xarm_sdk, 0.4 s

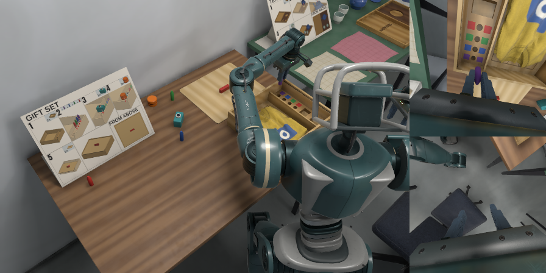R 312 -311 177, 1 -1 -100, 96 27 0, 55. L 584 74 149, 7 6 -100, -66 75 0, 15. Base. Camera -618 383 1172, 64 1 -76, 2 -100 1
right.set_servo_cartesian([311.7, -311.1, 177.3, 179.8, 0.4, 105.6])
right.set_gripper_position(422)
left.set_servo_cartesian([584.2, 74.3, 148.6, -180.0, 5.2, -139.0])
left.set_gripper_position(116)
base.move(0.0, 0.0, 0.0)

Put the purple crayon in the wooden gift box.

right.set_servo_cartesian([311.4, -311.0, 177.1, 179.8, 0.4, 105.6])
left.set_servo_cartesian([592.3, 62.8, 116.8, -179.7, 5.4, -139.0])
left.set_gripper_position(79)
base.move(-0.1, 0.1, 0.0)
